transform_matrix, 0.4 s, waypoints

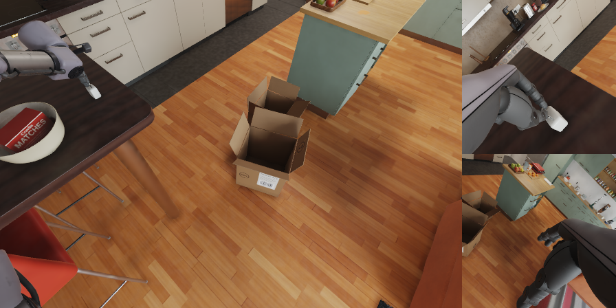R 619 -400 334, 0 0 -100, 100 0 0, 96, tips 15 -12 123, 26 105 124, 5 106 125, -16 106 122, -40 102 103. L 499 779 61, 0 0 -100, -43 -90 0, 0, tips 15 -38 124, 21 -52 126, 5 -44 71, -11 -40 63, -27 -38 57. Base. Camera 220 34 550, 47 26 -84, 49 -87 0
right matrix: 0.000 1.000 0.000 0.619 1.000 0.000 0.000 -0.400 0.000 0.000 -1.000 0.334; gripper: 0.096; thumb: 0.015 -0.012 0.123; index: 0.026 0.105 0.124; middle: 0.005 0.106 0.125; ring: -0.016 0.106 0.122; little: -0.040 0.102 0.103
left matrix: 0.901 -0.435 0.004 0.499 -0.435 -0.901 0.002 0.779 0.003 -0.003 -1.000 0.061; gripper: 0.000; thumb: 0.015 -0.038 0.124; index: 0.021 -0.052 0.126; middle: 0.005 -0.044 0.071; ring: -0.011 -0.040 0.063; little: -0.027 -0.038 0.057
base: 0.000 0.000 0.000

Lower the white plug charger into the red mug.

left matrix: 0.901 -0.435 0.004 0.499 -0.435 -0.901 0.002 0.779 0.003 -0.003 -1.000 0.062; thumb: 0.016 -0.044 0.122; index: 0.021 -0.047 0.124; middle: 0.005 -0.043 0.068; ring: -0.011 -0.041 0.061; little: -0.027 -0.039 0.055
